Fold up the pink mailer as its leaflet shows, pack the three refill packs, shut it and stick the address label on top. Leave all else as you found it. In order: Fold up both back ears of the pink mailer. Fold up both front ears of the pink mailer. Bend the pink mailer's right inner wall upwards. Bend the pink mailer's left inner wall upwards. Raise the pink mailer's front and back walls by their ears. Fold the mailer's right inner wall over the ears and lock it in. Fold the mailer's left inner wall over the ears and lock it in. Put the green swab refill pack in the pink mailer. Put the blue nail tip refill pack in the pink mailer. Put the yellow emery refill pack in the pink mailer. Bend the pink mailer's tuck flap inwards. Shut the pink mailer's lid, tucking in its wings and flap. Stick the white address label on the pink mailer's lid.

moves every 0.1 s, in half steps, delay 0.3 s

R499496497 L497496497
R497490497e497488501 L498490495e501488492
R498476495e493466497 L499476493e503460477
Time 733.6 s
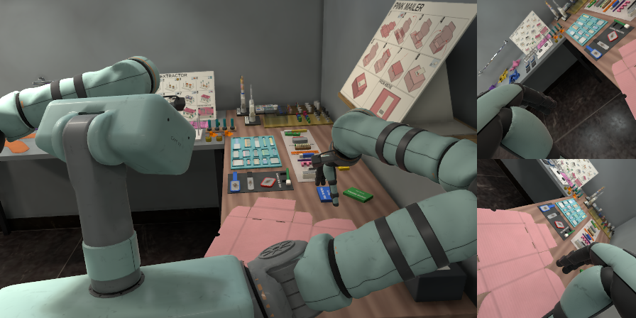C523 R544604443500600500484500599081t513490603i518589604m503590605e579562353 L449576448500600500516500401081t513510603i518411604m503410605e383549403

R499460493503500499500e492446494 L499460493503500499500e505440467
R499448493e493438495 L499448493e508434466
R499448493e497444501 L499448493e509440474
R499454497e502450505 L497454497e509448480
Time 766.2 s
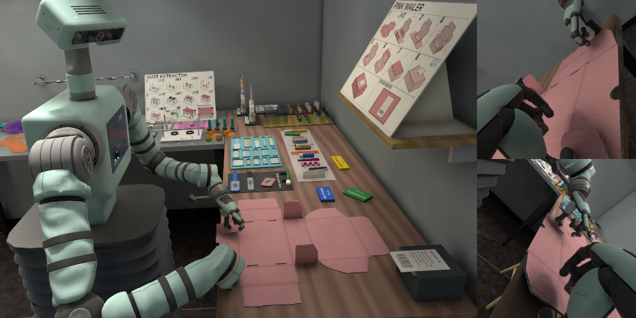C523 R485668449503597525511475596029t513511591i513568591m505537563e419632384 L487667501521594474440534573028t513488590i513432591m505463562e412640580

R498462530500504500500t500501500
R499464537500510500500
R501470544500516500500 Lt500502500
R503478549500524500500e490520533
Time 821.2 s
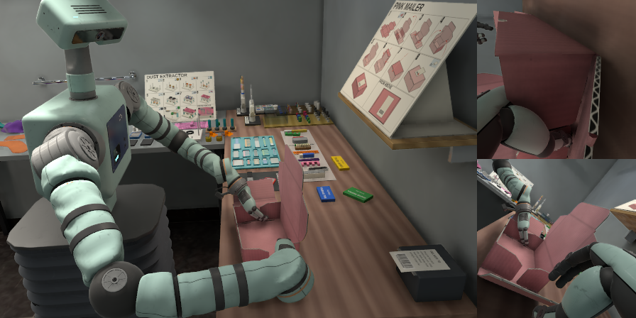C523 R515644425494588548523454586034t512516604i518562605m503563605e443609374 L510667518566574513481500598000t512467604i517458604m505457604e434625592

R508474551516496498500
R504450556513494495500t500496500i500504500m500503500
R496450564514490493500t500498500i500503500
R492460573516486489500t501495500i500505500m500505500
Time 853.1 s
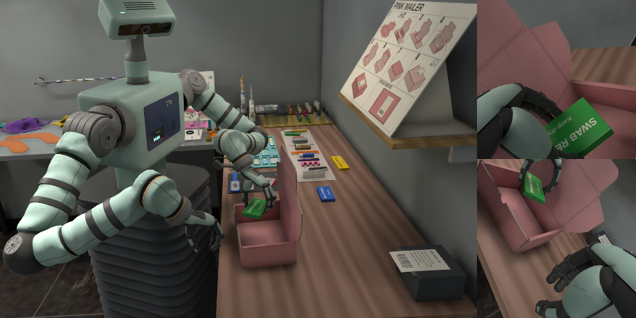C523 R472633436500600500592500540022t512522604i518557606m503556605e385615412 L505641491494598480409503541050t513493605i518431605m504431605e507622578

L511590505e490508518
L505564504e492508509
L498536504500500500500e494506504
L499518502
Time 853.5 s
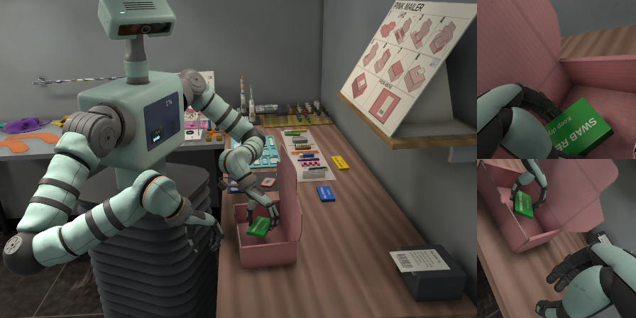C523 R472633436500600500592500540022t512522604i518557606m503556605e385615412 L507659491494598480409502541050t513493605i518431605m504431605e505624582

L499508502t501491500i500505500m500503500
Lt500497500i500502500m500501500
L499498502t500501500i500499500m500499500
Lt500501500i500499500m500499500
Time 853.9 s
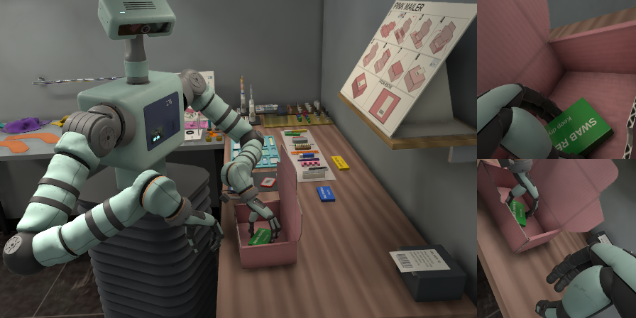C523 R472633435500600500592500540022t512522604i518557606m503556605e385615412 L508667491494598480409502541050t513493605i518431605m504431605e504625584

Lt500501500i500498500m500498500
Lt500502500i500497500m500497500
Lt500505500i500494500m500493500
Lm500492500
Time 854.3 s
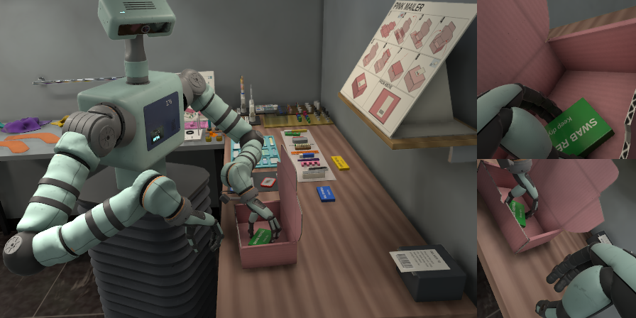C523 R472633436500600500592500540022t512522604i518557606m503556605e385615412 L508667491494598480409503541053t513495605i518430606m504430605e504626584

Lt500502500i500496500m500492500
hold
L498488504
L496448505m499499500
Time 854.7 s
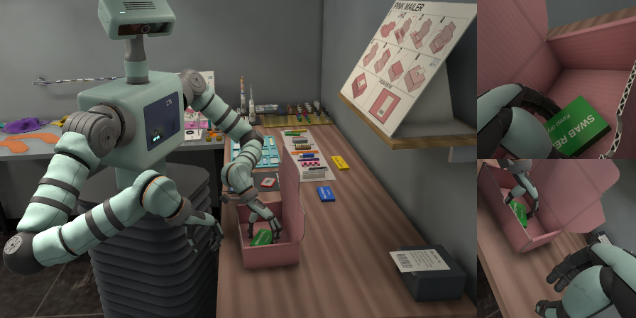C523 R472633435500600500592500540022t512522604i518557606m503556605e385615412 L508667491494598480409503541064t513499605i518424606m504423605e504626584

L492408509m500502500e515486496
L487394520502500501500m500503500e519482497
L488402534503500503500t500499500i500501500e516482503
L489426556507504514500t500496500m500501500
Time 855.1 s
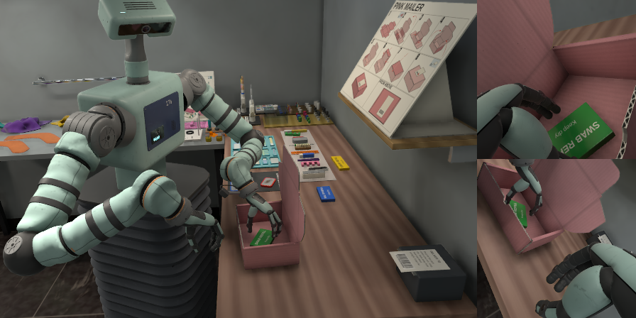C523 R472633435500600500592500540022t512522604i518557606m503556605e385615412 L507660492493598480409502541066t513499605i518423606m503420605e504625584

L490452578513508525500t500492500i500504500m500502500
L490472598520510535500t500498500i500501500m500501500
L492486610523510543500t499502500i500499500
L492492614523510547500
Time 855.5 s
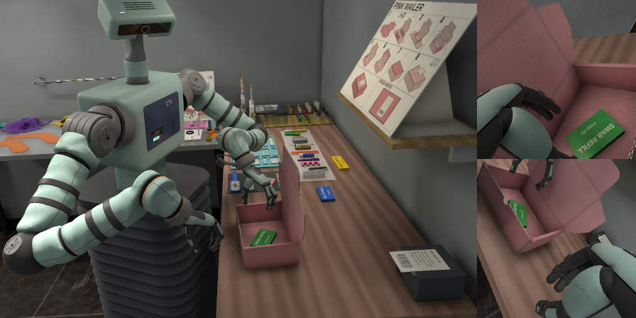C523 R472633435500600500592500540022t512522604i518557606m503556605e385615412 L504642501486598483410494543062t513497605i518424606m504422605e508621586

L492496614521510546500
L497498614517504542500e478458602
L500502616513494536500t500501500e459466604
L508506619507482525500e439466611
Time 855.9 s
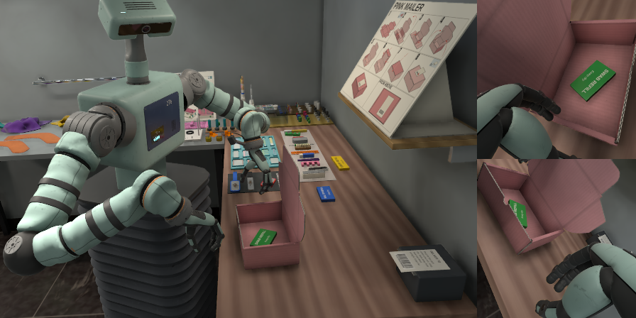C523 R472633436500600500592500540022t512522604i518557606m503556605e385615412 L502639525456590500421461546061t513497605i518424606m504423605e511612604

L514510619502472516500e422462615
L516514618502464512500e413454606
L519514613500462504500e407452590
L527512599492464492500e398464576
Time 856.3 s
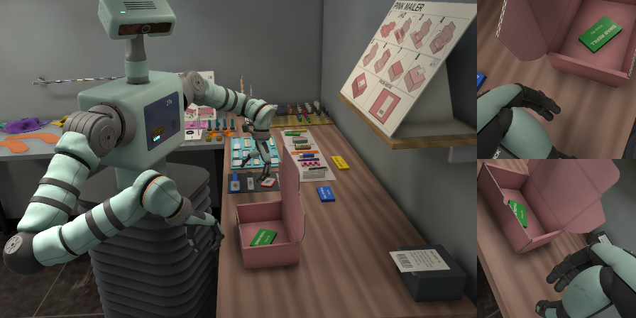C523 R472633436500600500592500540022t512522604i518557606m503556605e385615412 L502640550437577501428441537062t512498605i518423606m504423605e502604628

L537510577488468477500e401488553
L558508538498478469500
L581504500512488466500
L597502472519494467500e564530458
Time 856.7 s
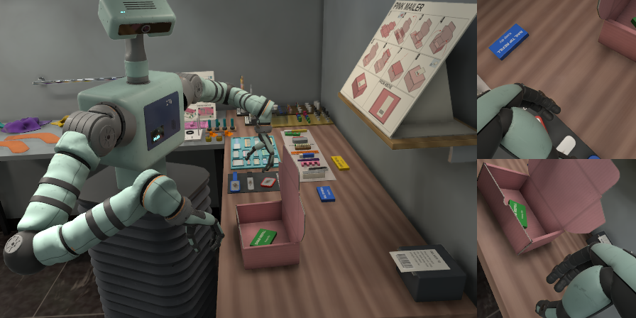C523 R472633436500600500592500540022t512522604i518557606m503556605e385615412 L508643572440577480420443519062t512498605i518423606m504423605e480595649

L603502459521496467500e575542443
L604502456522496464500e572544433
L602500455520496459500e563544429
L600498454520494454500e553546427
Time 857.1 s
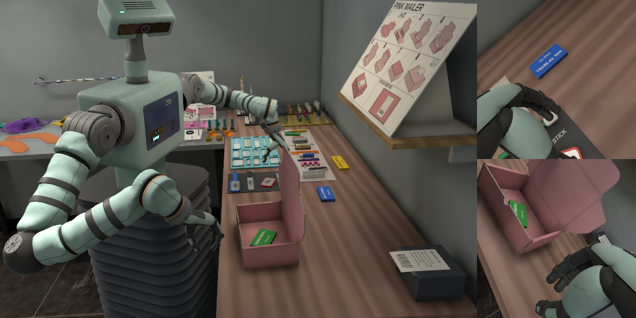C523 R472633436500600500592500540022t512522604i518557606m503556605e385615412 L527644571462591483408463509062t512498605i518423606m504423605e481599647

L591500456517492455500
L556498472511496470500
L518498488
hold
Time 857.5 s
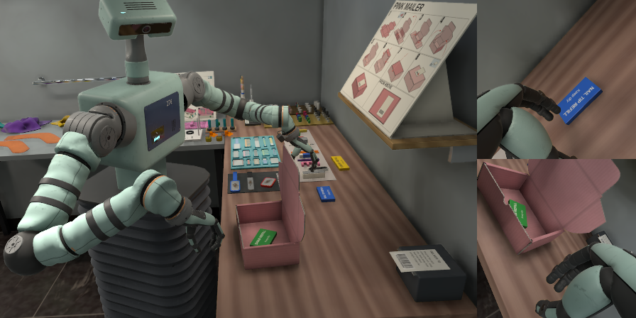C523 R472633436500600500592500540022t512522604i518557606m503556605e385615412 L550646563491600497400491501062t512498605i518423606m504423605e495608632

hold
hold
hold
hold
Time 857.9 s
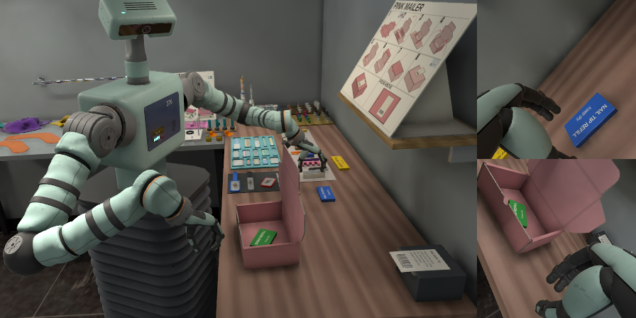C523 R472633436500600500592500540022t512522604i518557606m503556605e385615412 L555646560500600500400500500062t512498605i518423606m504423605e498611627

hold
L498496499
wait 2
L527528492i500499500
L557560485500498500500i500501500
L561576485
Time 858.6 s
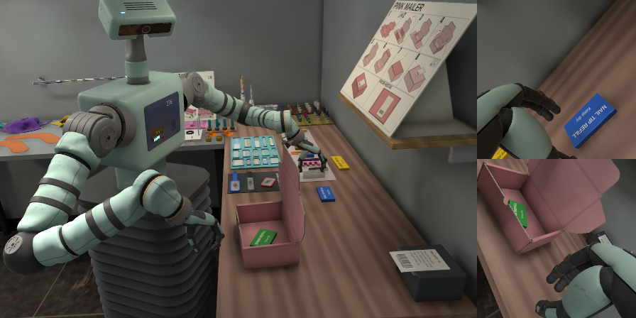C523 R472633436500600500592500540022t512522604i518557606m503556605e385615412 L555646560500600500400500500062t512498605i518423606m504423605e498611626

L549578488i500501500
L524560495
L504540500
L497522501
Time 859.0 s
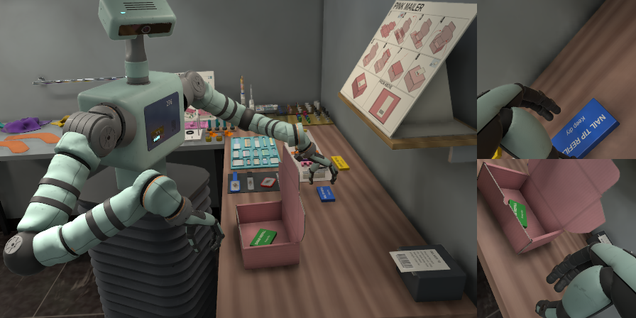C523 R472633436500600500592500540022t512522604i518557606m503556605e385615412 L566659557499600500400499499062t512498605i518424606m504423605e500615620

L499512502t500498500i500502500m500503500
Lt500496500i500504500m500505500
Lt500496500m500505500
Lt500496500i500504500m500505500
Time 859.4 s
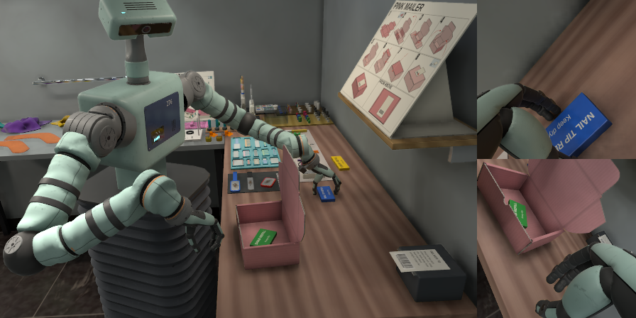C523 R472633436500600500592500540022t512522604i518557606m503556605e385615412 L568668557499600500400499499062t512498605i518424606m504423605e500619616

Lt500496500i500504500m500505500
Lt500496500i500504500m500505500
Lt500496500i500505500m500505500
Lt500496500i500504500m500505500
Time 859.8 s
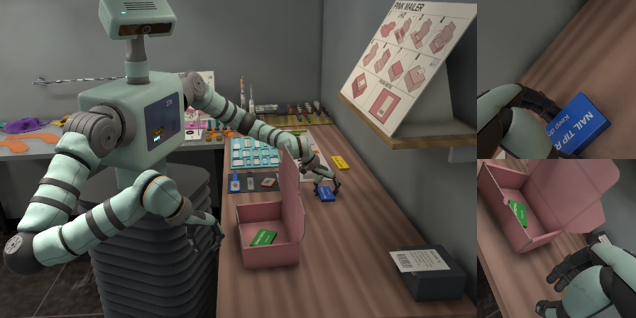C523 R472633436500600500592500540022t512522604i518557606m503556605e385615412 L568668556500600500400500499052t513494605i518429606m504429605e500619616

Lt500501500i500505500m500499500
Lt500498500i500501500m500501500
L497498501t500493500i500503500m500502500
Lt501488499i500505499m500504499
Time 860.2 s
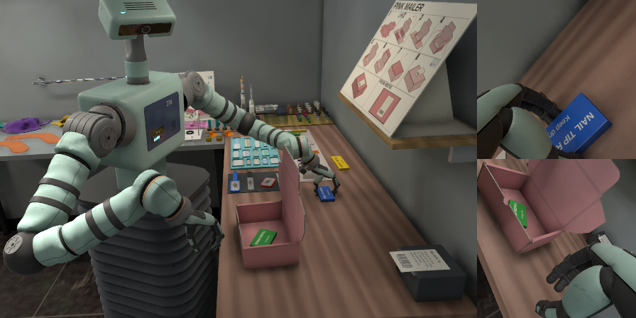C523 R472633436500600500592500540022t512522604i518557606m503556605e385615412 L568668557500600500400500499046t513492605i518433606m504433605e499619616

L497496501t501488499i500507499
L499488502t500488499i499508499m500505499
L497472501
L488438503
L475406509e508468527
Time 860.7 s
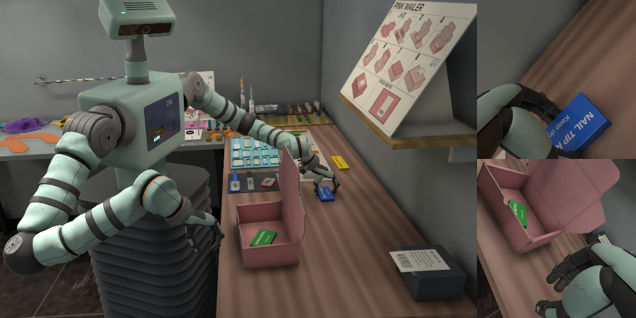C523 R472633436500600500592500540022t512522604i518557606m503556605e385615412 L568668557500600500400500499044t513490605i518434605m504433605e499619616

L453400512501502503500e504462537
L435408515503504508500e501462538
L419420511507508518500e507460529
L409432504511514529500e519452517
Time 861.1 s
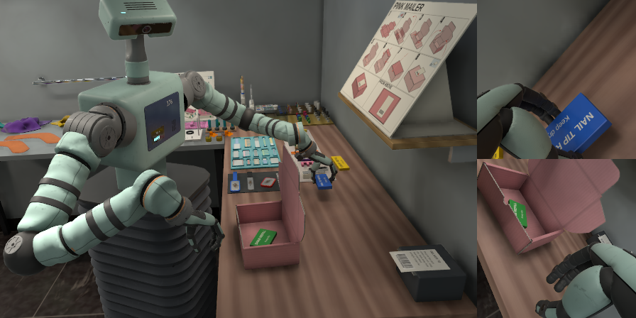C523 R472633436500600500592500540022t512522604i518557606m503556605e385615412 L564653558500600500400500499044t513490605i517434605m503434605e500615620

L403442497516518539500e533442505
L399452491519522547500e544428493
L398460480520520544500e550426480
L396470468519514537500e552432466
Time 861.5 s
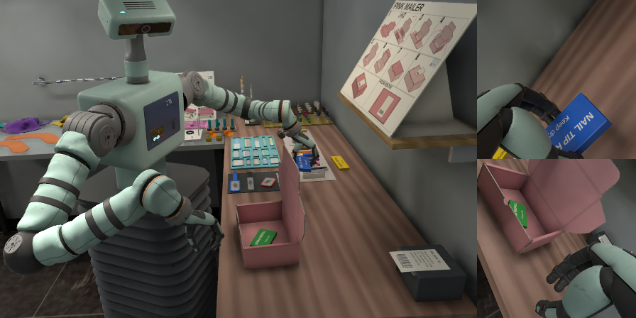C523 R472633436500600500592500540022t512522604i518557606m503556605e385615412 L548639559488599505401488505044t513490605i517434605m503434605e502606626

L397482456518508525500e553448442
L400492444515504515500e555460423
L407498434512502507500e552470405
L419504426508502501500e547472392
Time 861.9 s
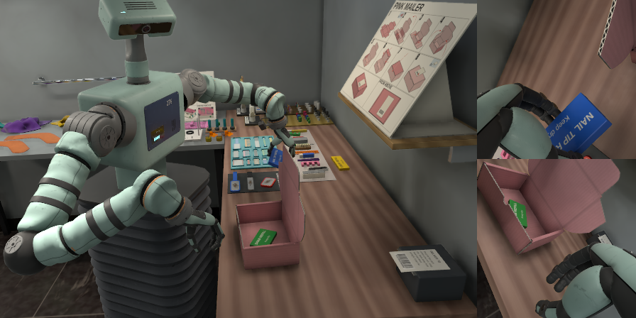C523 R472633436500600500592500540022t512522604i518557606m503556605e385615412 L523630554460589524411456514044t513490605i517434605m503434605e512592623

L443508414497504492500e534486391
L465512404485508485500e518510397
L484516395477512477500e509522408
L497518390473514473500e498534414
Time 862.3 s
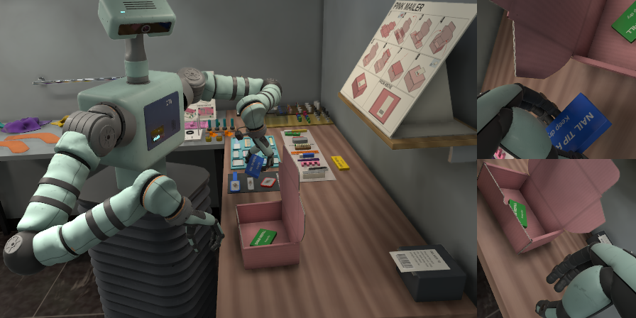C523 R472633436500600500592500540022t512522604i518557606m503556605e385615412 L504631539459586531413453513044t513490605i517434605m503434605e523584603

L503518388471516472500e485554424
L505520389469516471500e475570432
L505520389469514471500e468574438
L503520397471514472500
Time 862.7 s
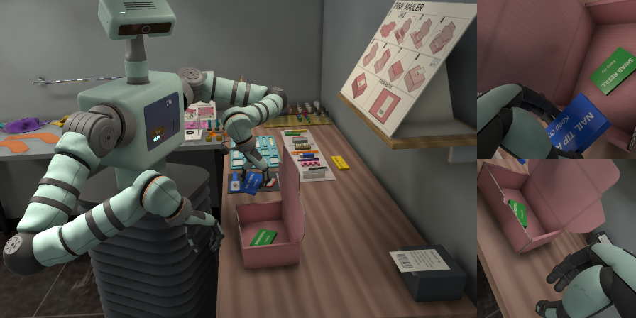C523 R472633435500600500592500540022t512522604i518557606m503556605e385615412 L503635515477595520408472528044t513490605i517434605m503434605e525587582

L501510437480510481500
L498502480
hold
hold
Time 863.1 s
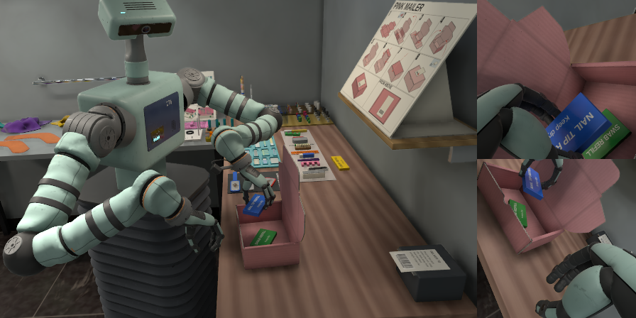C523 R472633435500600500592500540022t512522604i518557606m503556605e385615412 L505640492498600502409497541044t513490605i517434605m503434605e519601568

hold
hold
L498498504
hold
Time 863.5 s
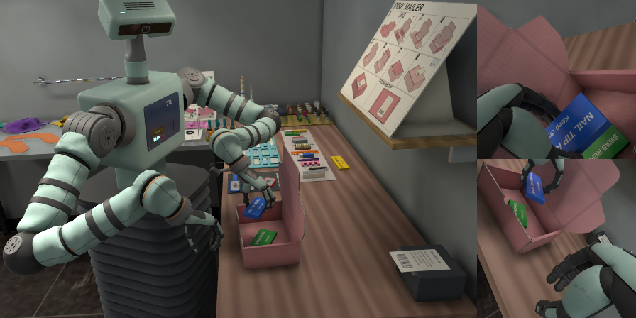C523 R472633436500600500592500540022t512522604i518557606m503556605e385615412 L505640491500600500409500541044t513490605i517434605m503434605e518603566

hold
hold
L511540500
L520582498500498500500
L520590500
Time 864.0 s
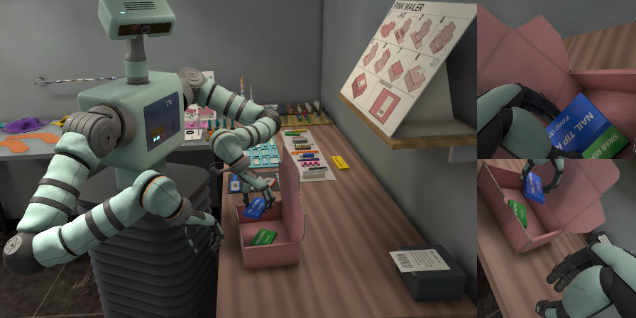C523 R472633435500600500592500540022t512522604i518557606m503556605e385615412 L505640491500600500409500541044t513490605i517434605m503434605e518603567

L514582502
L507560503
L501534503e495506502
L499516502
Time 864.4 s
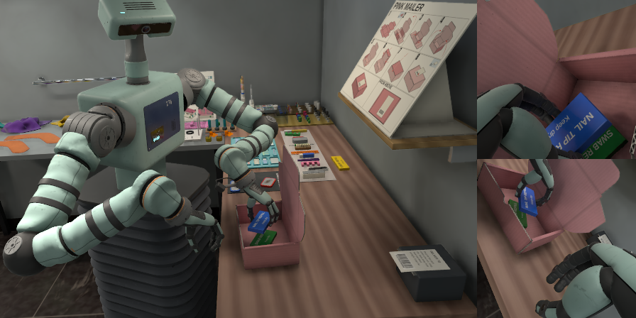C523 R472633435500600500592500540022t512522604i518557606m503556605e385615412 L508655490499600500409499540044t513490605i517434605m503434605e515609569

L499508502t500491499i501505499m500503499
Lt500497500i500502500m500501500
Lt500501500i500499500m500499500
Lt500501500i499499500m500499500
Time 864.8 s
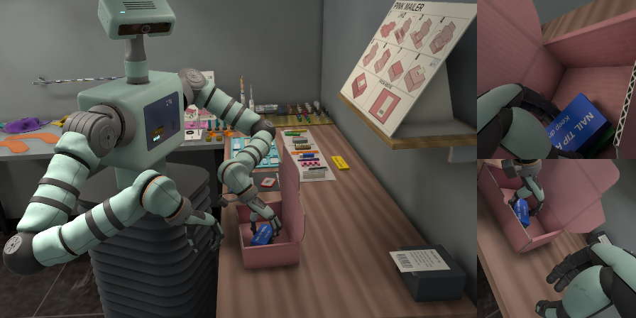C523 R472633435500600500592500540022t512522604i518557606m503556605e385615412 L509664490500600500409500541044t513490605i517434605m503434605e514612570

Lt500502500i500498500m500498500
Lt500502500i500498500m500497500
Lt500505500i500493500m500494500
Lt500504500
Lt500502500m500496500
hold
